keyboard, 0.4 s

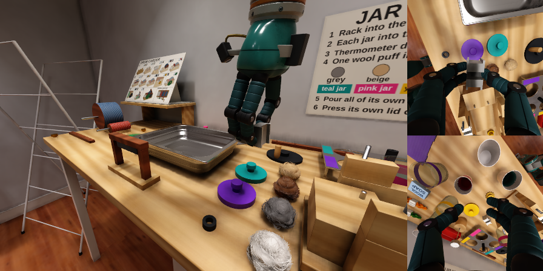R 554 16 -60, 2 100 7, -99 3 -16, 41, tips 0 -30 146, 12 29 146, -12 29 146. L 84 65 238, 0 98 20, 75 -14 65, 21, tips 0 18 144, 12 -20 146, -12 -20 146. Base. Head 36 17. Camera 1080, 0 30 96, 100 0 0

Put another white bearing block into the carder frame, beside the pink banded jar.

L> x15 B 26 -22 0.0
